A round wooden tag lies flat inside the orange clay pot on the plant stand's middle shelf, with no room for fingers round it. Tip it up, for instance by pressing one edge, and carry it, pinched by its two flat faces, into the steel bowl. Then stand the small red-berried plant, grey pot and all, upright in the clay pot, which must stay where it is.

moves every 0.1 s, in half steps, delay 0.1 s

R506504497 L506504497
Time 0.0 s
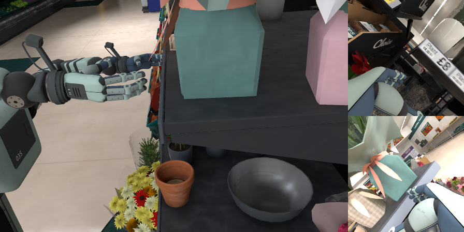C530 R470549388577491563564512424081t513490603i518589604m503590605r489590602e397557323 L474585496552487416415502447080t513510603i518411604m503411605r489410602e372607556

R504508502496498500500
R502516504490496501500
R499526506482492502500
R497538508472488503500
R495544511468486503500
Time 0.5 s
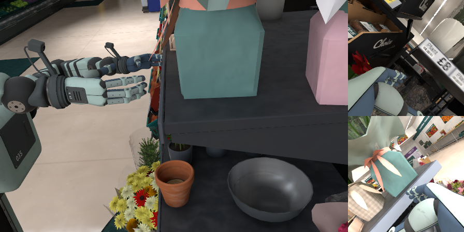C530 R469553389574498567567505426081t513490603i518589604m503590605r489590602e397558322 L474585496552487416415501447080t513510603i518411604m503411605r489410602e372607556

R495546513466484502500
R495546515466484502500
R495544513468486503500
R495544515468486503500
R497546514466486504500
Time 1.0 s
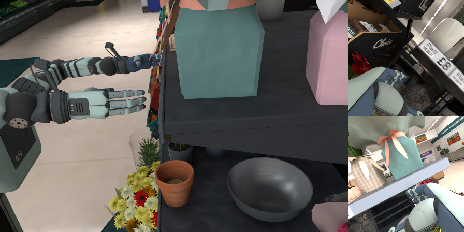C530 R466565393565522573576485437081t513490603i518589604m503590605r489590602e396564318 L474585496552487416415501447080t513510603i518411604m503411605r489410602e372607556

R499546514466484504500
R504544516468484503500
R508546515468486501500
R512546515466486502500
R516546516466486504500
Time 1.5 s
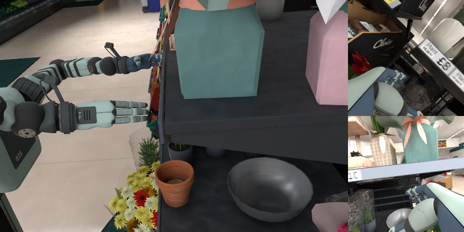C530 R466578398555545570583469454081t513490603i518589604m503590605r489590602e398567316 L474585496552487416415502447080t513510603i518411604m503411605r489410602e372607556

R520546516466486504500
R522546516468484503500e513502507
R526546515468484503500
R530546517468486501500
R534546517466486502500
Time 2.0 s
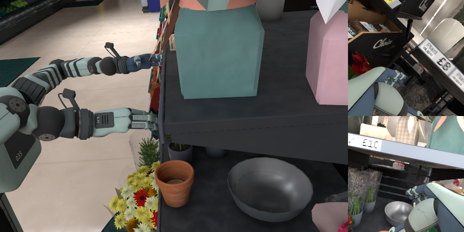C530 R470590402545567559589460477081t513490603i518589604m503590605r489590602e404569319 L474585496552487416415502447080t513510603i518411604m503411605r489410602e372607556

R536548518466486502500
R540546518468486501500
R544546517468486503500
R546548517466486504500
R546548519466486502500
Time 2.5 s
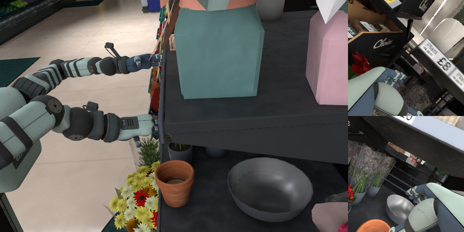C530 R480603407537584540591459502081t513490603i518589604m503590605r489590602e413568326 L474585496552487416415501447080t513510603i518411604m503411605r489410602e372607556

R546548519468486501500
R546548517468486501500
R544548517468486501500e528496539
R540542514472490503500
R531530511480492502500
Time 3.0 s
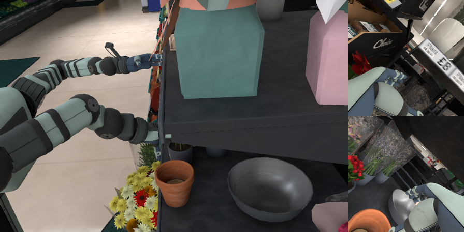C530 R491615411532593517590465526081t513490603i518589604m503590605r489590602e423568337 L474585496552487416415501447080t513510603i518411604m503411605r489410602e371607556

R519518506488494501500
R508510501
hold
R504504498
hold
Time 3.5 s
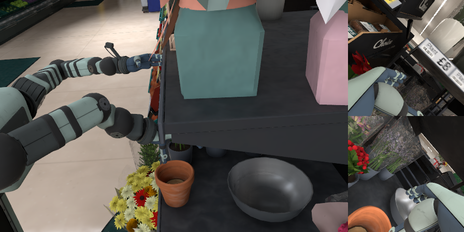C530 R493618412531595511589467531081t513490603i518589604m503590605r489590602e427568342 L474585496552487416415502447080t513510603i518411604m503411605r489410602e371607556

hold
hold
R508506497500500500500
hold
hold
hold
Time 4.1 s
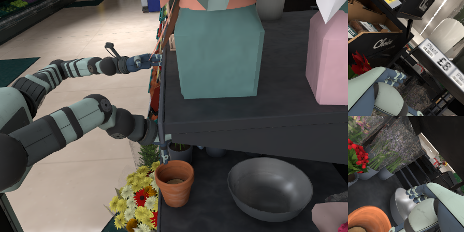C530 R494619412531595511589467531081t513490603i518589604m503590605r489590602e427568342 L474585496552487416415501447080t513510603i518411604m503411605r489410602e371607556

Ri501510496m500511498r499510496
Ri502508496m500518494r498517492
Ri502507496m500518493r497517492
Ri502507496m500516492r498516490
Rm500511494r498512491
Ri501507496m500508496
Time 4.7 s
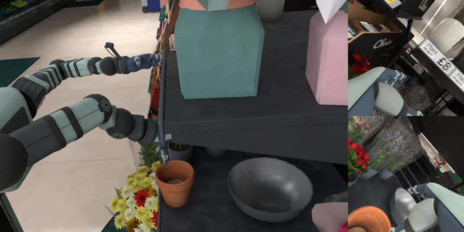C530 R494619412531595511589467531081t513489603i520596601m503612597r487612591e427568342 L474585496552487416415501447080t513510603i518411604m503411605r489410602e371607556

Ri500507496m500506497
Ri500507496m500505497
Ri500507496m500505497
Ri501506495
Ri501506495
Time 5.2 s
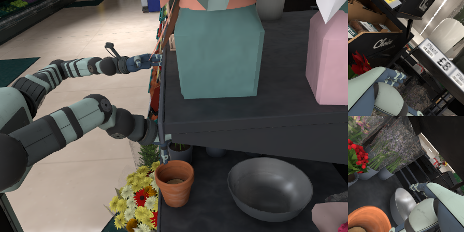C530 R494619412531595511589467531081t513489603i520605596m503623591r486617587e427568342 L474585496552487416415501447080t513510603i518411604m503411605r489410602e371607556

Ri501506495
R506504499i501506495
R519512506i501506495
R533524513i500506495
R546538517i500506495
R550548519500502500500i500506494
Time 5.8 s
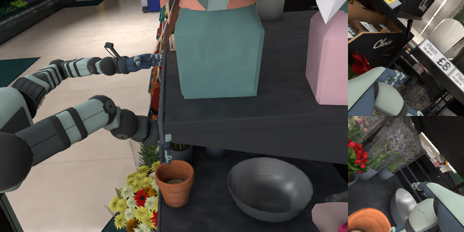C530 R497621414531595511589467531081t513489603i521610592m503623591r486617587e429570345 L474585496552487416415502447080t513510603i518411604m503411605r489410602e371607556

R540558514
R525564507
R514558501i501503497
R510550499e503518492
R508544499e503518492
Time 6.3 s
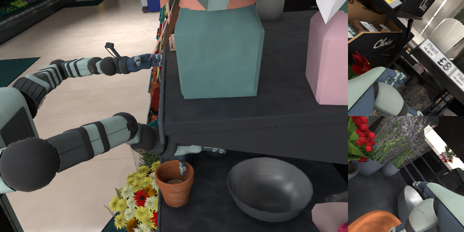C530 R505634417531595510590468530081t513489603i521614588m503623591r486617587e435577350 L474585496552487416415501447080t513510603i518411604m503411605r489410602e371607556

R506536499
R504510500i500501499
R502490500
R502498500
R504518498
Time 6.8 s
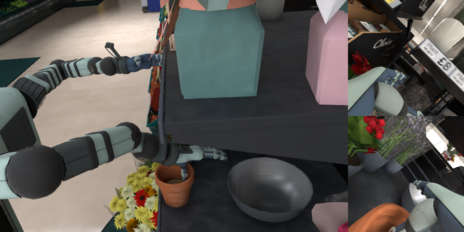C530 R506639417531595511590467530081t513489603i522617586m503623591r486617587e436580350 L474585496552487416415501447080t513510603i518411604m503411605r489410602e371607556

R506508497i500499500
R506490497
R504498500
R502518500i500503497
R504508498
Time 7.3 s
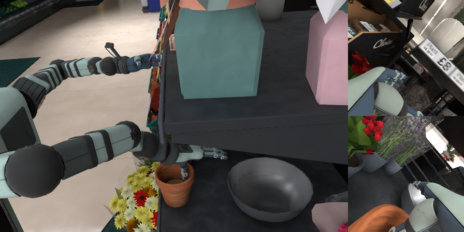C530 R506639417531595511590467530081t513489603i522614589m503623591r486617587e436580350 L474585496552487416415501447080t513510603i518411604m503411605r489410602e371607556

R504490498i500503497
R504498498i500500499
R504518500i500499501
R504508500
R506490499
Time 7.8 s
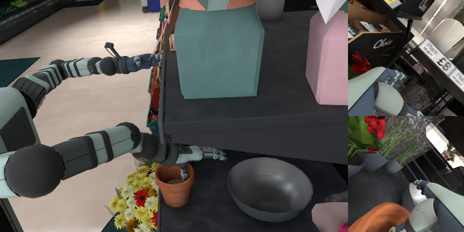C530 R506640417531595511590467530081t513489603i522616586m503623591r486617587e436580351 L474585496552487416415501447080t513510603i518411604m503411605r489410602e371607556

R504500498
R504518498
R504508498
R504490498e491486489
R504500500e493492489
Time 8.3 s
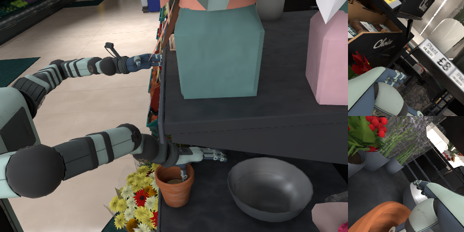C530 R506640417531595511590468530081t513489603i522616587m503623591r486617587e436580351 L474585496552487416415501447080t513510603i518411604m503411605r489410602e371607556

R504518500e497502490
R504508498
R506488497
R510490501
R517506504
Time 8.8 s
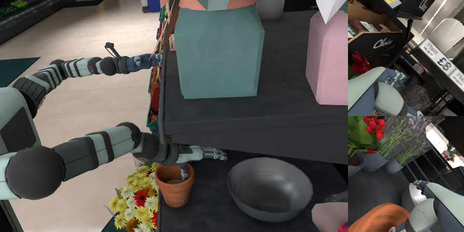C530 R506639417531595511590467530081t513489603i522616587m503623591r486617587e436580350 L474585496552487416415501447080t513510603i518411604m503411605r489410602e371607556

R514518503
R510524499
R506528497500500500500
R504526498
R504522498
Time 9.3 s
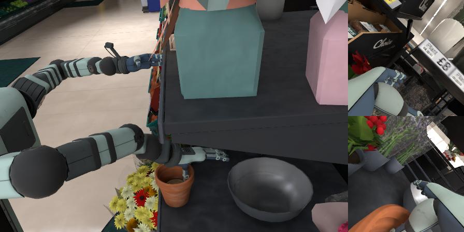C530 R508642418531595511590468530081t512486602i522616587m503623591r486617587e437582352 L474585496552487416415502447080t513510603i518411604m503411605r489410602e372607556

hold
hold
hold
R506504497
R508490497
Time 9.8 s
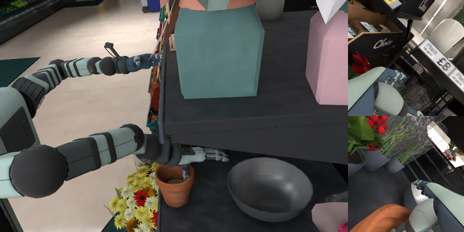C530 R507642418530595510590468530081t511486602i522616587m503623591r486617587e437582352 L474585496552487416415502447080t513510603i518411604m503411605r489410602e372607556

R510490501
R510496501
R506510501
R506520499
R504526498
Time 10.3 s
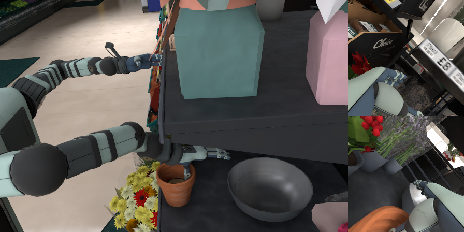C530 R508640418531595510590468530081t512487602i522616587m503623591r486617587e437581352 L474585496552487416415501447080t513510603i518411604m503411605r489410602e371607556

R504524498
R504526498
hold
hold
R506508497
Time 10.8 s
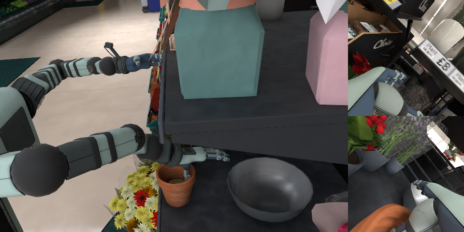C530 R508642418530595511590468530081t511487602i522616587m503623591r486617587e437582353 L474585496552487416415502447080t513510603i518411604m503411605r489410602e372607556

R506490497
R506474497
R504472500
R502508500e495498486
R504538500
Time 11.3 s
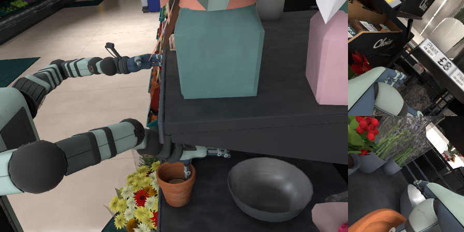C530 R508638418531595510590468530081t513488603i522616587m503623591r486617587e436579353 L474585496552487416415501447080t513510603i518411604m503411605r489410602e372607556

R506514497
R506476497
R506496499
R504534500
R504514498
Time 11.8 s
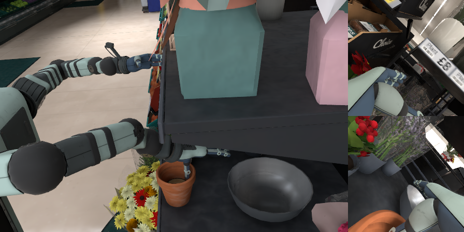C530 R508638418531595510589467531081t513488603i522616587m503623591r486617587e437580352 L474585496552487416415501447080t513510603i518411604m503411605r489410602e372607556

R506476497
R506496499
R504532500
R504512500e495498486
R506476497
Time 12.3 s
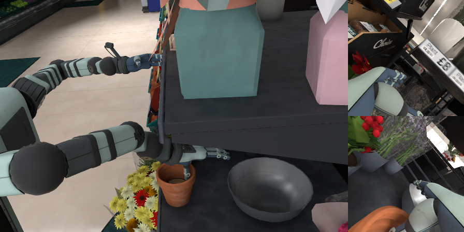C530 R508641418531595510590468531081t512487602i522616587m503623591r486617587e437581353 L474585496552487416415502447080t513510603i518411604m503411605r489410602e371607556

R506496497
R504532500
R504514500
R506474497
R506482499
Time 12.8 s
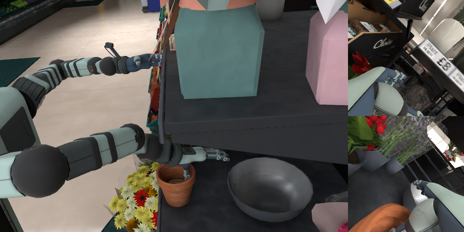C530 R508641418531595510590468531081t512487602i522616587m503623591r486617587e437581352 L474585496552487416415501447080t513510603i518411604m503411605r489410602e371607556

R504516500
R504532498
R506528497
R504526498
R504524500
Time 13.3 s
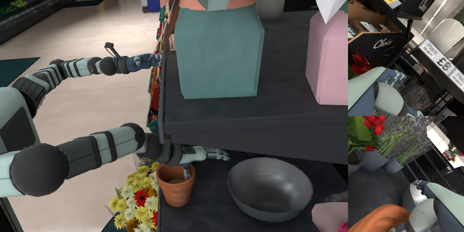C530 R508641418531595510590468531081t513487602i522616587m503623591r486617587e437581352 L474585496552487416415502447080t513510603i518411604m503411605r489410602e371607556

hold
hold
hold
hold
R504526498502498496500
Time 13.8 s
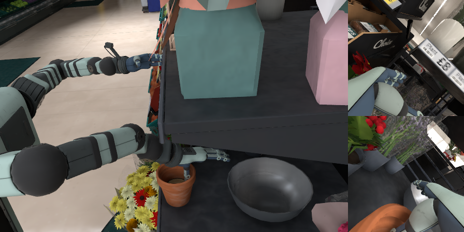C530 R508642418530595510590468530081t511487602i522616587m503623591r486617587e437582353 L474585496552487416415502447080t513510603i518411604m503411605r489410602e372607556

R504530498501500492500
R502534496501500492500
R502540496501500492500
hold
hold
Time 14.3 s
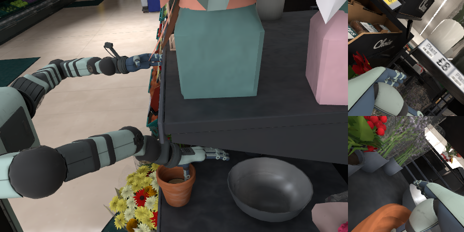C530 R508641419534593512588464530081t510486602i522616587m503623591r486617587e437582352 L473585496552487416415502447080t513510603i518411604m503411605r489410602e372607556

hold
R506526495498498498500e494504483
R505512493498498500500
R503496494498500502500
R497486494
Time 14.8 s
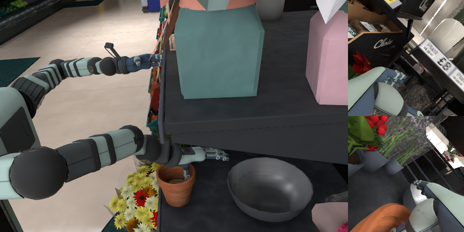C530 R508641418531594511589467531081t512488602i522616587m503623591r486617587e437582352 L474585496552487416415501447080t513510603i518411604m503411605r489410602e372607556

R498484498500500500500
hold
R502502498
hold
R502506496
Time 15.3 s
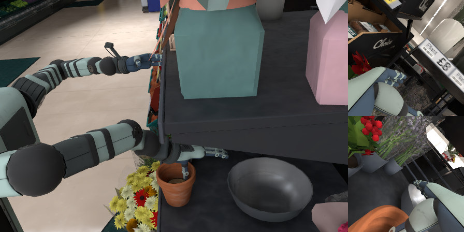C530 R507639418530595510590468531081t513489603i522616587m503623591r486617587e436580351 L474585496552487416415502447080t513510603i518411604m503411605r489410602e371607556

R481502490
R458500482
R445504478
R450512479
R470520487
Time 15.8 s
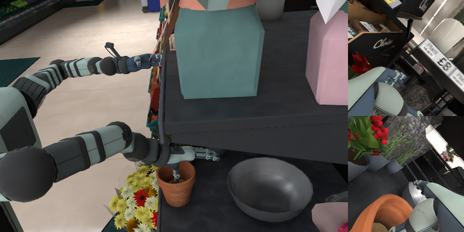C530 R499638415531595510589467531081t513489603i522616587m503623591r486617587e433578346 L474585496552487416415501447080t513510603i518411604m503411605r489410602e371607556

R491526495
R502526498
R504522500
R504522498
hold
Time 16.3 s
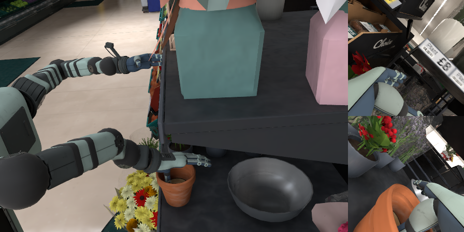C530 R494641414531595510589467531081t512488603i522616587m503623591r486617587e433579343 L474585496552487416415502447080t513510603i518411604m503411605r489410602e372607556

hold
R506502495e493498489
R506484497e486486485
R506480499e487480489
hold
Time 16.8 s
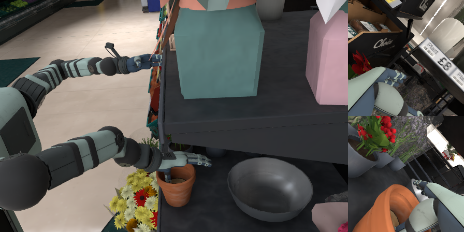C530 R495640413530595510590469531081t513489603i522616587m503623591r486617587e432579343 L474585496552487416415501447080t513510603i518411604m503411605r489410602e372607556

R502518498
R504536498
R506514497
R504486498
R504482500
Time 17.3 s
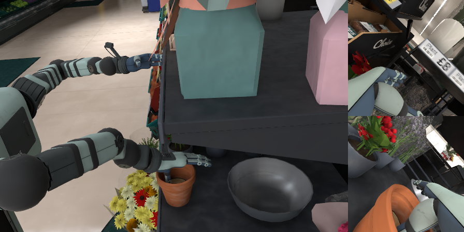C530 R494641413530595510590468531081t512489603i522616587m503623591r486617587e433579343 L474585496552487416415502447080t513510603i518411604m503411605r489410602e371607556

R504494500
R504520498
R504536498
R504514498
R504486498
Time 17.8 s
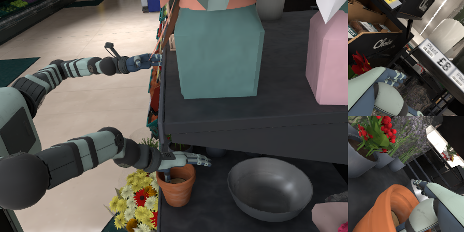C530 R495641414531595510589467531081t512488603i522616587m503623591r486617587e433579343 L474585496552487416415501447080t513510603i518411604m503411605r489410602e371607556

R506482499
R504492500
R502520498
R504536496
R504514498
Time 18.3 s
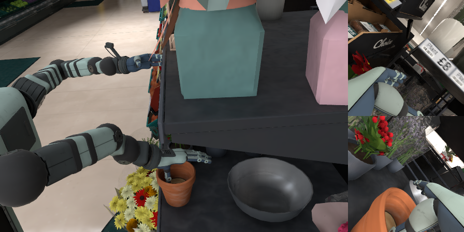C530 R494640414531595510589468531081t512489603i522616587m503623591r486617587e432578343 L474585496552487416415501447080t513510603i518411604m503411605r489410602e371607556

R504488498
R504482500e489486489
R502492498e491492489
R502512496
R504526496
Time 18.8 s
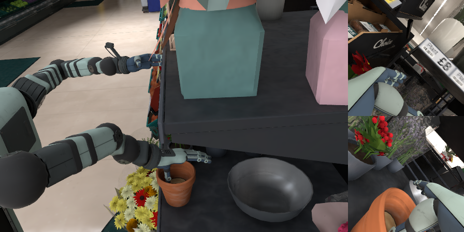C530 R494638413531595510590468531081t513489603i522616587m503623591r486617587e432578343 L474585496552487416415501447080t513510603i518411604m503411605r489410602e371607556

R504530498
R504526498
R502526498
hold
hold
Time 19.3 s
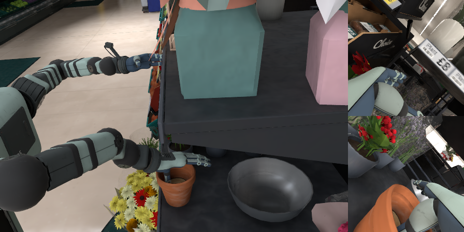C530 R494641414531595511590468531081t511489603i522616587m503623591r486617587e433580343 L474585496552486416415502447080t513510603i518411604m503411605r489410602e371607556

hold
R501526494
R499526494
R497526494
R497528494
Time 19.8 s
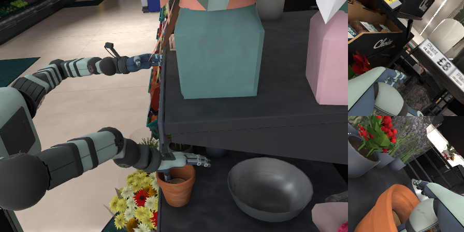C530 R494641413530595510590469531081t511490603i522616587m503623591r486617587e433580343 L474585496552487416415502447080t513510603i518411604m503411605r489410602e372607556

hold
hold
hold
R504508496
R508492497
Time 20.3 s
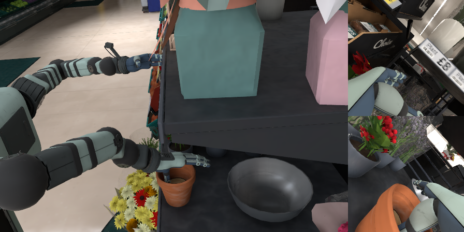C530 R493641413529595510590469531081t511492604i522616587m503623591r486617587e432579343 L474585496552487416415502447080t513510603i518411604m503411605r489410602e372607556

R510482499
R506478499
R500490498
R502504498
R504518498
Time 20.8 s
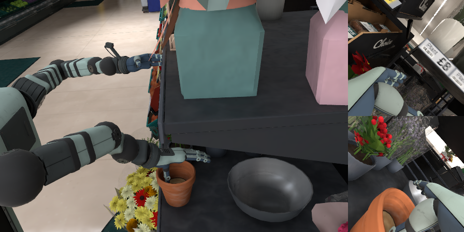C530 R494637413531595510589468531081t513490603i522616587m503623591r486617587e431577343 L474585496552487416415502447080t513510603i518411604m503411605r489410602e371607556

R504528498
R504532498
R504526498
R502508498
R504492498
